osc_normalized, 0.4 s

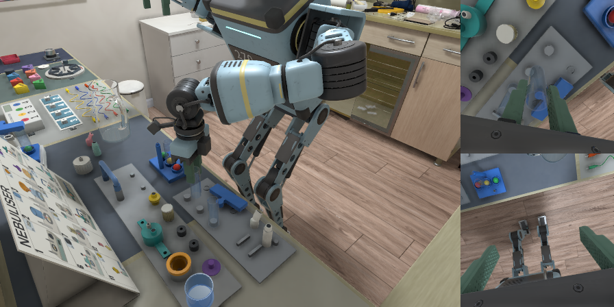R 395 -136 434, 0 0 -100, 0 -100 0, 110. L 543 254 123, -1 1 -100, -86 -51 0, 27. Base. Camera 835 755 613, -51 -62 -60, -78 63 0

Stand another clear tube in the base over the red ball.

[0.000, 0.000, 0.000, 0.000, 0.000, 0.000, -1.00, -0.106, -0.510, 0.050, 0.000, 0.000, 0.000, 0.55, 0.000, 0.000, 0.000]
